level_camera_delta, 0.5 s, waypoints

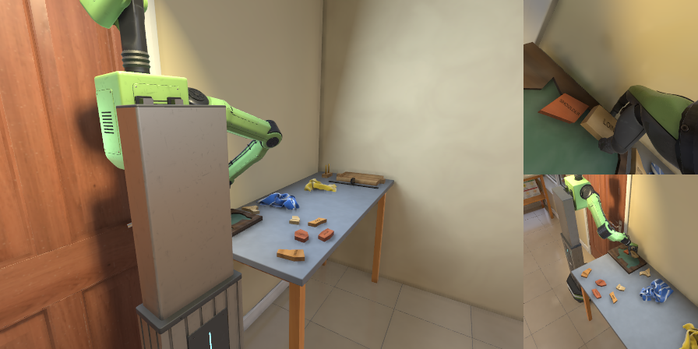R -206 472 1265, 25 94 22, -76 5 65, 29, tips 16 17 124, 15 77 125, 6 45 62, -10 43 56. Base. Camera 1420, 0 23 97, 100 2 0

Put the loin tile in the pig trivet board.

R500518499502497502485t501521496i502480496m500500500r500500500 B500500501
